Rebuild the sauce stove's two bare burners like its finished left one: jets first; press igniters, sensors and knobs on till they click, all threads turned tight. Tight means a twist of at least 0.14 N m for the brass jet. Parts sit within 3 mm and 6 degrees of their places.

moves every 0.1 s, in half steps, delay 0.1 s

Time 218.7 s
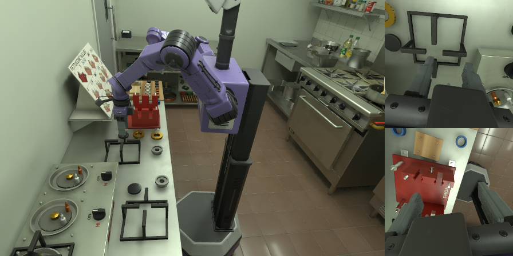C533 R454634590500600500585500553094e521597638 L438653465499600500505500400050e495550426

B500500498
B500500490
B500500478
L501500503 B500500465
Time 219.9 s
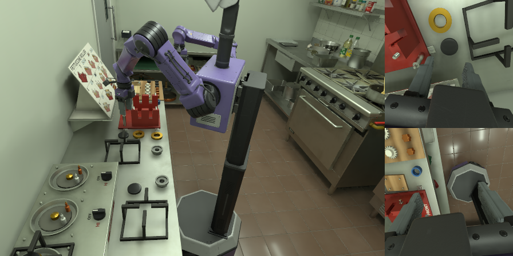C533 R492634620500600500598500518094e568597641 L431653510500600500467500406050e471550451

B500500418
B500500422
B500500427
B500500433
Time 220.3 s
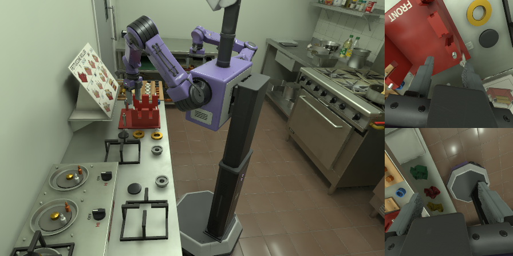C533 R520634632500600500600500495094e599597634 L436653538500600500446500416050e461550471

B500500441
R498500499 B500500451
L499500497 B500500462
R496500499 B500500474
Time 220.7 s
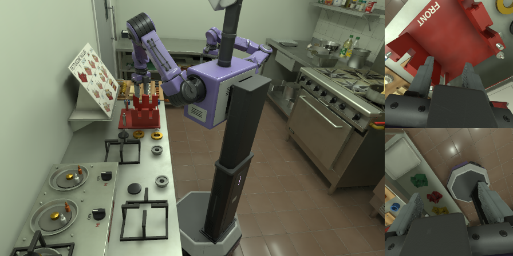C533 R542635635499600500598500478094e623597622 L443653558500600500433500426050e456550490

B500500486
R494498498 L497500497
R496498499
hold
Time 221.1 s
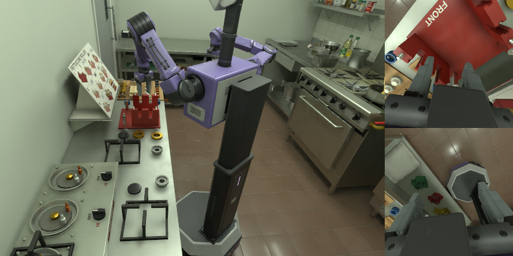C533 R545634636500600500597500476094e626597621 L444653560500600500431500428050e456550493

hold
hold
L507502520
L512506543500502500500
